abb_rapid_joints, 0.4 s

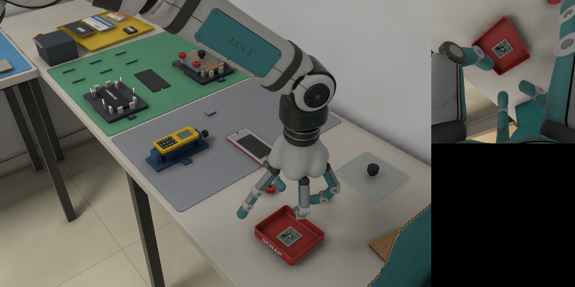R joints -2 53 76 0 51 65, 709 20 119, 1 0 -100, 45 -89 1, 51, tips 0 -34 136, 102 -33 138, 19 26 135, -20 27 135, -103 -33 137. Torso joints 746. Camera 464 -505 706, 14 77 -62, 98 -21 -3
MoveAbsJ [-1.7,52.8,75.9,-0.1,50.8,64.9], vmax, fine, tool0;
g_MoveTo 50.8;
Set_thumb [0.0,-34.0,135.6];
Set_index [101.6,-33.1,138.3];
Set_middle [19.4,26.5,135.0];
Set_ring [-19.8,26.9,135.4];
Set_little [-102.7,-33.4,137.3];
Set_torso [746.0];

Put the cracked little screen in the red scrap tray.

MoveAbsJ [-1.7,51.5,75.8,-0.1,52.5,64.9], vmax, fine, tool0;
g_MoveTo 69.3;
Set_thumb [0.0,-41.5,144.8];
Set_index [111.6,-36.5,129.8];
Set_middle [24.9,34.5,145.2];
Set_ring [-24.8,34.8,146.0];
Set_little [-111.8,-36.5,129.7];
